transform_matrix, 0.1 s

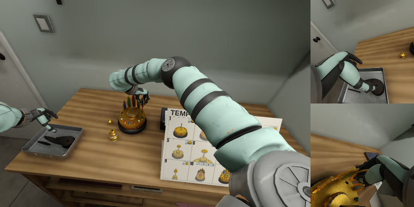R 601 -337 133, -1 -7 -100, -14 -99 7, 0, tips 12 33 104, 21 43 105, 5 46 105. L 654 58 150, -6 -37 -93, -98 17 0, 46, tips 13 1 104, 13 -80 105, 5 -37 62. Base. Head -35 35. Camera 116 -51 592, 61 -47 -64, -57 -82 6
right matrix: 0.990 -0.144 -0.014 0.601 -0.144 -0.987 -0.072 -0.337 -0.003 0.074 -0.997 0.133; gripper: 0.000; thumb: 0.012 0.033 0.104; index: 0.021 0.043 0.105; middle: 0.005 0.046 0.105
left matrix: -0.162 -0.985 -0.063 0.654 -0.913 0.173 -0.369 0.058 0.374 -0.002 -0.927 0.150; gripper: 0.046; thumb: 0.013 0.001 0.104; index: 0.013 -0.080 0.105; middle: 0.005 -0.037 0.062
base: 0.000 0.000 0.000
head: -0.612 0.611

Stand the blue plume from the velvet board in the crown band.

right matrix: 0.991 -0.136 -0.007 0.600 -0.136 -0.988 -0.077 -0.337 0.003 0.077 -0.997 0.132; thumb: 0.015 0.044 0.100; index: 0.018 0.038 0.103; middle: 0.005 0.040 0.102
left gripper: 0.047
